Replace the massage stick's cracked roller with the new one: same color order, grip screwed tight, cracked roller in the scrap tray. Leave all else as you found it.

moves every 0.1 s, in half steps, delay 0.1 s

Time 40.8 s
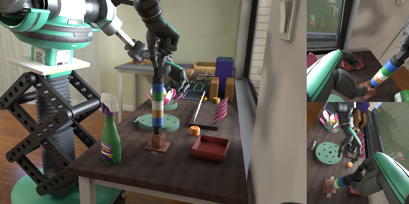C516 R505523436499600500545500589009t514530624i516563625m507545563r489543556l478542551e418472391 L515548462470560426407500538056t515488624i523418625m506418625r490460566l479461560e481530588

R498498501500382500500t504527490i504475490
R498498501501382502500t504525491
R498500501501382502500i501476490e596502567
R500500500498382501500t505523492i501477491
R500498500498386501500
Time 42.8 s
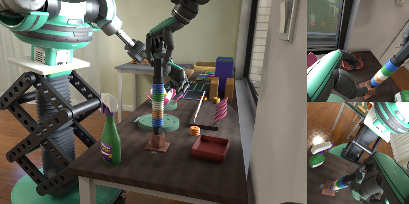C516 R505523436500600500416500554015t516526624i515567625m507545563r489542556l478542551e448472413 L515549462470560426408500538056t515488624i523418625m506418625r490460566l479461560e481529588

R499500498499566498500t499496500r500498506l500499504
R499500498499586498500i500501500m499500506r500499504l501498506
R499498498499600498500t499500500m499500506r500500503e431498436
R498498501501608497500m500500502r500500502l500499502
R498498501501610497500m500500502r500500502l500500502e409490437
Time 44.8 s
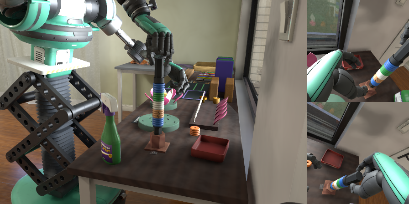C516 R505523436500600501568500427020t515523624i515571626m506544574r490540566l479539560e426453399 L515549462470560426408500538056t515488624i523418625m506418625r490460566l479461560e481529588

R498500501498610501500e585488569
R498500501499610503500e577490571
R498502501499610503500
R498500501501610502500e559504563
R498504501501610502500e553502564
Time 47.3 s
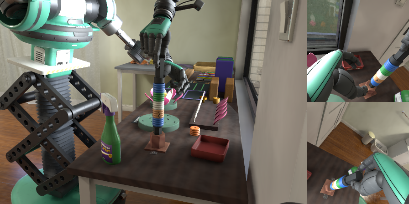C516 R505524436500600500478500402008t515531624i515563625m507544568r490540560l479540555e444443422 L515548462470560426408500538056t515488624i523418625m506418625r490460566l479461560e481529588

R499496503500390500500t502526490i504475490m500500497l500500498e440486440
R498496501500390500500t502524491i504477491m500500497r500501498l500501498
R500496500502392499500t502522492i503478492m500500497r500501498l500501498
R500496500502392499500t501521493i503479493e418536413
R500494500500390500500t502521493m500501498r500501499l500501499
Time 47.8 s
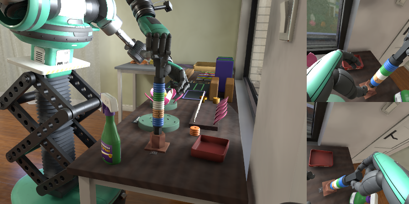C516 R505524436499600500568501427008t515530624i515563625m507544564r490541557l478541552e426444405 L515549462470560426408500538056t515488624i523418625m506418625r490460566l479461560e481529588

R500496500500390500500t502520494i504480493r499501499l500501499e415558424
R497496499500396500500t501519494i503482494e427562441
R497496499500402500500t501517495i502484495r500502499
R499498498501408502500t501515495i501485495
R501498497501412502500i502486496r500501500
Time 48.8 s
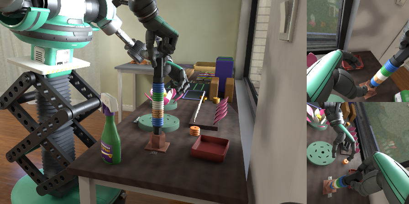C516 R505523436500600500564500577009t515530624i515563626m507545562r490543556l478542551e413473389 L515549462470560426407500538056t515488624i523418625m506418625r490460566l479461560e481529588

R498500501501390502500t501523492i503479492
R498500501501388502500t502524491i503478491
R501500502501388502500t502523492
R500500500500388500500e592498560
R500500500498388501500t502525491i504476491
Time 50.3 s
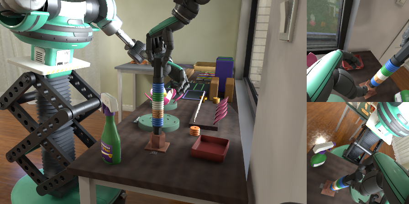C516 R505523436500600500410500544009t515531624i516563625m507545562r490543556l478542551e450472415 L515549462470560426408500538056t515488624i523418625m506418625r490460566l479461560e481530588

R499500498500502500500t500506498i500493498
Rt500499500i499500500
R500500500500504500500i499501500
R500500500500504500500t501499500i500502500
R500500500500514500500t501499500i500502500
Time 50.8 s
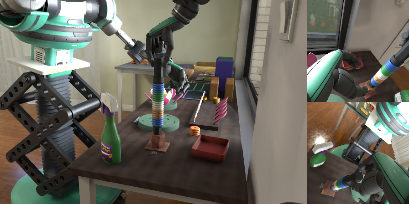C516 R505523436500600500411500546012t515528624i515565626m507545562r490543556l478542551e449472414 L515549462470560426408500538056t515488624i523418625m506418625r490460566l479461560e481530588

R498498501499526498500t501495500i500505500m500500501r500499501l500500501
R498498501499546498500t500494500i500506500m500499505r500498503l500499504
R497500499500564500500t500496500i500504500m500499506r500499503l500499503e466500462
R499500498500584500500m500500506r500499506l501498505
R500498500499598498500m500500506l501500503e432496438
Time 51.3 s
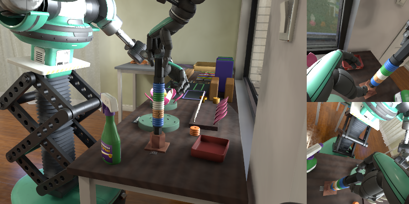C516 R505523436499600499440500580020t515523624i515571626m507544568r490541560l478540555e443472407 L515549462470560426408500538056t515488624i523418625m506418625r490460566l479461560e481530588

R500498500501608497500m499500505r500500504l500500503
R498498501501610497500m499500502r500500502l500500502e410490436
R498498501501610497500m500500502r500500502
R498498501501608497500e410482455
R500498500501610497500l501500501
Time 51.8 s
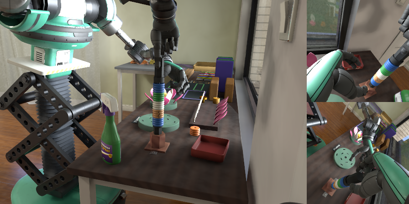C516 R505523436499600499531501595020t515523624i515571626m506544573r490541565l478540558e421470392 L515549462470560426408500538056t515488624i523418625m506418625r490460566l479461560e481530588

R500496500500608496500r500499501e428464479
R499496503500600496500e445452492 Le497498499
R499496503501590497500r500499501l500499501
R499500503500586500500
R503498501499584498500e495468507
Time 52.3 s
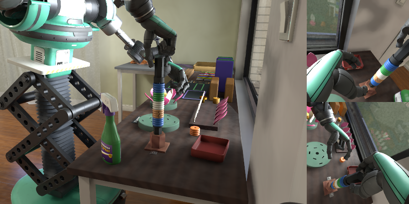C516 R505523436499600500592501539020t515523624i515571626m507544574r490540566l479539560e409460390 L515549462470560426408500538056t515488624i523418625m506418625r490460566l479461560e480530588

R503496501499582498500e505496501
R502496499501588497500
R502498499501600497500
R503496501501608497500
R502498503500610500500
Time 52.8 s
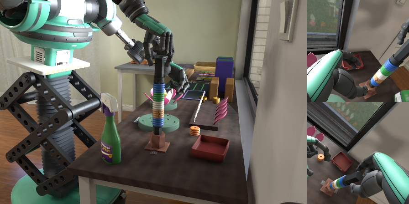C516 R505523436500600501591500459020t515523624i515571626m507544574r490540566l478539560e417457394 L515548462470560426407500538056t515488624i523418625m506418625r490460566l479461560e481530588

R501498502500610500500e590476557
R501500502498610501500
R500500500498610501500e585484569
R498502501501610502500e576490567
R500500500501610502500
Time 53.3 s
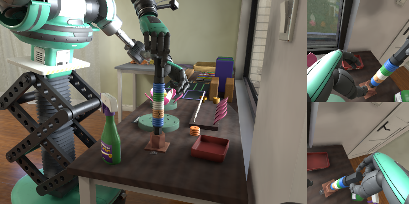C516 R505523436501600500519500402020t515523624i515571626m507544574r490540566l478539560e437452408 L515548462470560426407500538056t515488624i523418625m506418625r490460566l479461560e481530588

R498502501499610503500e561508562
R498502501499610503500e552496567
R498502501499608503500e541486567
R500498500500596500500
R499498498500578500500e521514525
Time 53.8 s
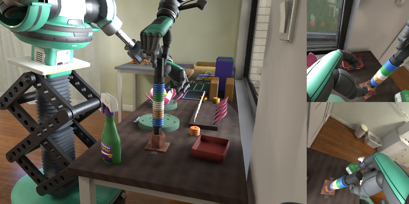C516 R505523436500600500432500427020t515523624i515571626m507544574r490540566l478539560e450452423 L515548462470560426407500538056t515488624i523418625m506418625r490460566l479461560e481530588

R497500499500550500500
hold
R500498500500504500500
hold
Rt500501500i500498500
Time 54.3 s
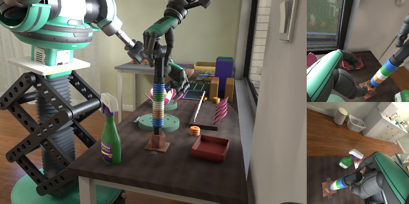C516 R505523436500600500417500444020t515523624i515571626m507544574r490540566l478539560e451454425 L515548462470560426408500538056t515488624i523418625m506418625r490460566l479461560e481530588

R500500500500500500500t500505500i500494500
R500500500500502500500t500505500
Rt500505500i500494500e499496503
R498500501500502500500t500505500i500494500
R498498501500494500500t500504500
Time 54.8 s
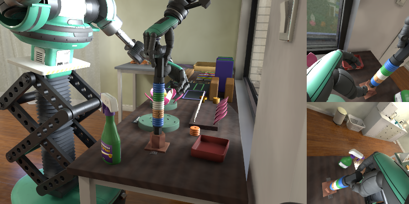C516 R505523436500600500416500445011t515528625i515565626m507544574r490540566l478539560e451454425 L515548462470560426408500538056t515488624i523418625m506418625r490460566l479461560e481530588

R500500500500480500500t500509498i501489497l500500499e498488504
R500500500500460500500t502525491i504475489m500500497r500500497l501500498
R500500500500440500500t503532486i506468484l501500497
R500498500500422500500t502526490i505474489m500500497r500500497
R500498500500404500500t502525490i505475489m500500497r500500497l501501497e464466474
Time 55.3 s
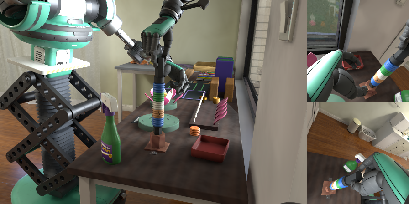C516 R505523436500600500445500417008t516530624i515562625m507544571r490540563l479539557e448449423 L515549462470560426408500538056t515488624i523418625m506418625r490460566l479461560e480530588

R501496502500394500500m500500497r500500497
R499496503500390500500i505476490m500500497r500500497l501500498e445468456
R499496503500392500500t501524491m500500497r500500497l500500498
R500496500500392500500e432486442
R503496501502390499500t510528488i492473486m500500497r500501498l500500498
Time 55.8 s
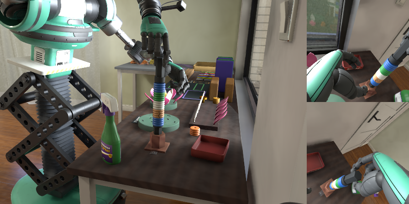C516 R505524436500600500536500407002t508534622i531557624m507544567r490540559l479540554e434443412 L515548461470560426408500538056t515488624i523418625m506418625r490460566l479461560e481530588

R501494502502390499500t516536481i492466479m500500497l500501498
R498494501500392500500t518538479i496463475r500501498e417542423
R497496499498392501500t519538481i504465479m500501498
R496498498500396500500t516532486i504471486r499501499l500501499
R497498499501402502500t510523491i503477491m500501498r499501499
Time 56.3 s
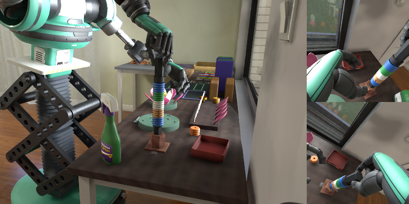C516 R505523436500600499597500476008t520531624i515562625m507545563r490541557l479541552e414452395 L515549461470560426408500538056t515488624i523418625m506418625r490460566l479461560e481530588

R498498501501408502500t502515495i502485495l500501499e461530476
R499498503501412502500t497511497i502487496r500501499
R499498503503414501500t495511497m500500501r500502499e495562480
R498498501503412501500t496516495i503481493e507586480 Le500498500
R496500498500408500500t499523492i504476491e521588488
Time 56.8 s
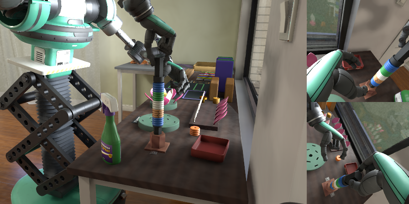C516 R505523437499600500586501552009t520530624i515563626m507545562r490543556l478542551e410465389 L515548462470560426407500538056t515488624i523418625m506418625r490460566l479461560e481530588

R496500498500402500500t501528489i506470487
R498500501501396502500t501530487i506469485
R499500503501392502500
R498500501501390502500t500529488i506469486e587514540
R499500498500388500500
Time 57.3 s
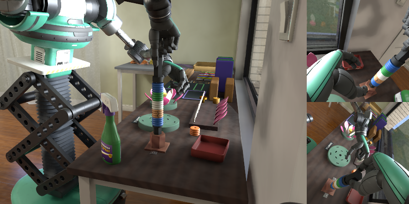C516 R505523436500600500512500599008t520531624i515563625m507545563r490543555l478542551e425475394 L515549462470560426407500538056t515488624i523418625m506418625r490460566l479461560e481530588

R499500498500388500500t500527489i506471487e592500560
R498500501501390502500t499525490i505472488e587492568
R498500501499390503500t498524491i505474489
R500500500498396501500t498523491
R500500500498414501500t498522492i504475490e547486554
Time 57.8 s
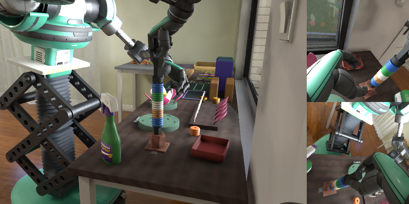C516 R505523437500600501425499567008t518531624i515563625m507545563r490543555l478542551e446475410 L515549462470560426408500538056t515488624i523418625m506418625r490460566l479461560e481530588

R499500498498440501500e528474537
R498500497497470499500t499523491i505474489
R499500498
hold
R500500500498500501500t502527489i506471487
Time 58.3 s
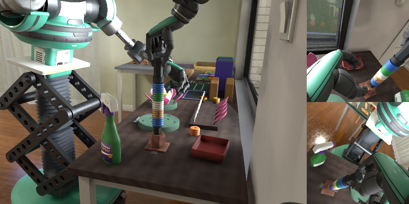C516 R505523436500600500410500544009t516530624i515563625m507545563r490543555l478542551e449472414 L515549462470560426408500538056t515488624i523418625m506418625r490460566l479461560e481530588

Rt502528489i506470486
hold
Rt501518494i503481493
R500500500500498500500t500503499i500497499
Rt500499500i500501500
R500500500500500500500t500499500i500501500
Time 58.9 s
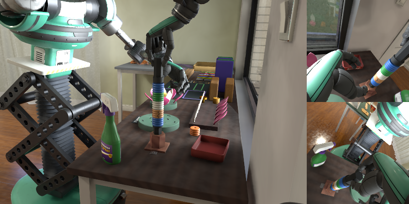C516 R505523436500600500410500543011t516529624i515565625m507545563r490543555l478542551e450472415 L515549462470560426408500538056t515488624i523418625m506418625r490460566l479461560e481530588

Rt500498500i500501500
Rt500498500i500502500
Rt500494500i500506500m500499503r500498502l500499502
Ri500505500r500499504l500499503
Rm500500506r500498507l501498506
R500498500500502500500t500499501m499500506r500499506l500499504
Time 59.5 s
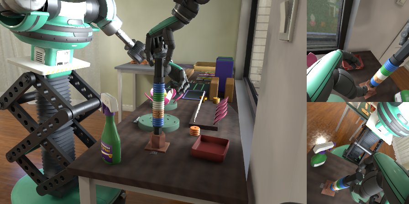C516 R505523436500600500410500543020t516523624i515570626m507544565r490542558l478541553e450472415 L515549462470560426408500538056t515488624i523418625m506418625r490460566l479461560e481530588

R500498500500518500500m499500506r500499503
R500500500500542500500m500500502r500500502l500500502
R497500499499572498500m500500502r500500502e466502457
R497500499499596498500m500500502
R497498499501608497500r500500502l501500502e428492431
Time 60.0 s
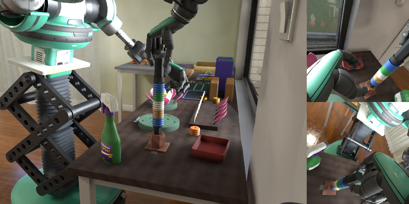C516 R505523436500600499431501573020t515523625i515571626m506544572r490541564l478540558e443473407 L515549462470560426408500538056t515488624i523418625m506418625r490460566l479461560e481530588

R497498499501612497500m500500502
R500496500501614497500
R500498500501614497500e405488444
R500498500501614497500m500500501
R499498503501614497500
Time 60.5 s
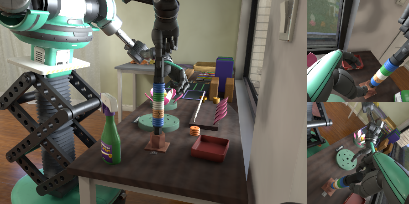C516 R505523436499600499523501597020t515523625i515571626m506544574r490541566l479540559e421470392 L515549462470560426408500538056t515488624i523418625m506418625r490460566l479461560e481530588

R499498503501606497500e427468477
R499496503500596496500e448450493 Le502502499
R501496502501590497500
R501496502501586497500
R498498501501584497500e496468509
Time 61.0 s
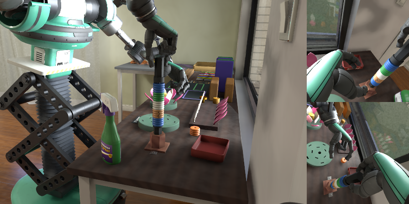C516 R505523436500600500590500544020t515523625i515571626m506544574r490541566l479540559e409460390 L515548462470560426408500538056t515488624i523418625m506418625r490460566l479461560e481530588

R501498502499588498500e511496503
R503498501500596500500
R504498500501604497500
R503498501501608497500
R501498502499612498500
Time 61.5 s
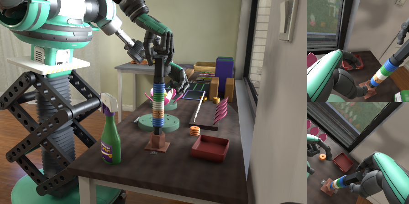C516 R505523436500600501593500464020t515523625i515571626m506544574r490541566l479540559e418457394 L515549462470560426408500538056t515488624i523418625m506418625r490460566l479461560e481529588

R501500502500614500500e590476557
R501500502500614500500
R500500500499614503500e586482573
R498502501499614503500
R498500501499614503500e569502569
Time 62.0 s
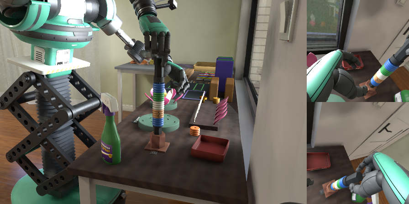C516 R505523436501600500521500402020t515523625i515571626m506544574r490541566l479540559e439453410 L515549462470560426408500538056t515488624i523418625m506418625r490460566l479461560e481530588

R497502502502614503500e558496568
R498500501501614502500e548486572
R498500501498608501500e537498557
R498500501498590501500
R499500498501564502500
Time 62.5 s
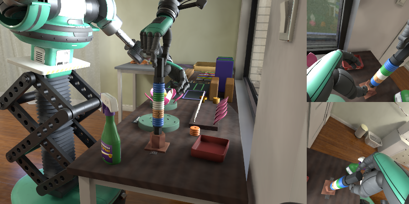C516 R505523436500600499431500428020t515523625i515571626m506544574r490541566l479540559e450453424 L515549462470560426408500538056t515488624i523418625m506418625r490460566l479461560e481530588

R499500498501534502500
hold
hold
R498500501500502500500t500503500i500498500e497488506
R500500500500504500500t500507500i500494500e499482514
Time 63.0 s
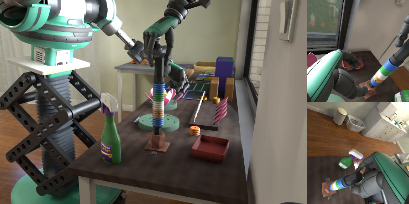C516 R505523436499600500417499445020t515523625i515571626m506544574r490541566l479540559e451455425 L515548462470560426408500538056t515488624i523418625m506418625r490460566l479461560e481530588

R500498500499504498500e500484512
Rt499506500i500494500e500494504
R500496500502490499500t499502499i500498499
R498502501503472501500t501518494i502482494m500500498r500500499l500500499
R500500500500452500500t504532486i506468486m500500497r500500497l500500497e487482494
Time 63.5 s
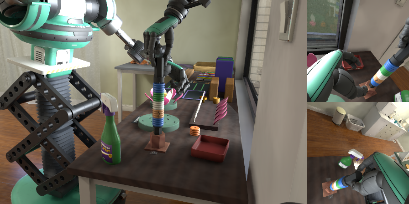C516 R505523436500600500418500443011t515529625i515565625m506544575r490541566l479540559e451452426 L515549462470560426408500538056t515488624i523418625m506418625r490460566l479461560e481529588

R500498500500434500500t505541479i508461479m500500497
R501498502500414500500t506541478i509460478m500500497r500500497e470464485
R501496502500398500500t506541478i509460477m500500497r500500497l501501498
R500496500500390500500t505539479i508460478m500500497l501501498
R500496500500390500500t505537481i508462480m500500497r500500497l501501498e443470452
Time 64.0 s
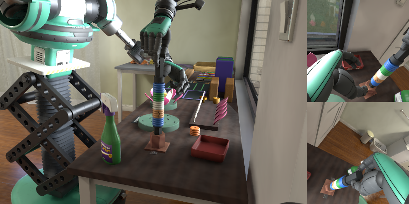C516 R505523436500600500476500403007t515532624i515564625m506544570r490541561l479540556e443444420 L515549462470560426408500538056t515488624i523418625m506418625r490460566l479461560e481530588

R498498501500392500500t504534484i507465483m500500497l500500498
R498498501500392500500t504531486i506467485m500500497r500501497l500500498e428488440
R498498501500390500500t503529488i505470487m500500497l500500498e423520422
R500498500500390500500t503526489i505472488m500500497r500501498l500501498
R500498500502392499500t503524491i504474490r499501498e415558415
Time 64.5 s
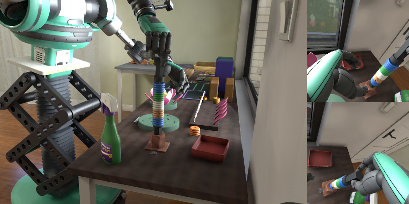C516 R505523436499600499567500426007t515532624i517564625m507544565r490541558l479541552e425445403 L515549462470560426408500538056t515488624i523418625m506418625r490460566l479461560e481530588

R499498498500392500500t503523491i502475490m500501498l500501499
R498500497501398502500t504526490i501472488r500501499
R498500497501404502500t507532485i502466483
R499500498503412501500t506532486i506468485
R501500497503416501500t506531486e482528485
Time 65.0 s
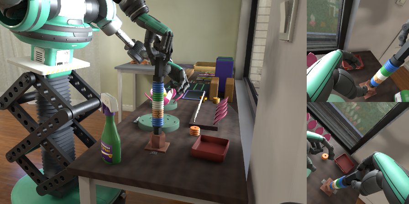C516 R505523437500600499600500507008t515532624i517564625m507545563r490542556l478542551e409457391 L515549462470560426408500538056t515488624i523418625m506418625r490460566l479461560e481530588

R501500497501418502500t505530487i505470486
R501500497501416502500t504529487i505471487
R499502498501414502500t503528488i505472488
R499502498503408501500e542534506
R500500500501398502500t504530487i504469486
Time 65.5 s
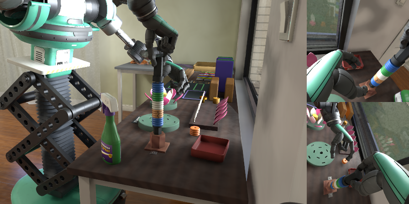C516 R505523436500600500569501572008t516532624i517564625m507545563r490543556l478542551e414465390 L515549462470560426407500538056t515488624i523418625m506418625r490460566l479461560e481529588

R498500501501392502500t504531486i504468485
R498500501501390502500
R500500500501388502500t503530487i506470486e592514551
R500500500501388502500
R500500500500390500500t502529488i505471487
